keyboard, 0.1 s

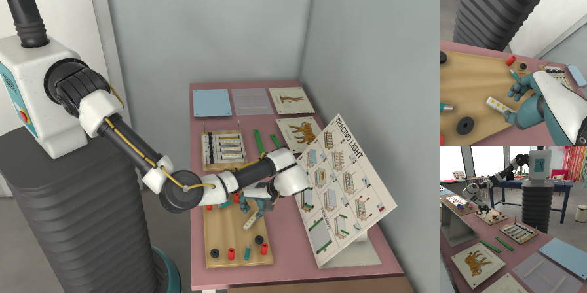R 108 847 727, -2 100 2, -81 -3 59, 26, tips 15 26 124, 24 67 125, 6 67 125, -10 40 66, -21 39 59. Base. Camera 906, 0 62 78, 100 -1 0

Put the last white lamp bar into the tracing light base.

> f1 x1
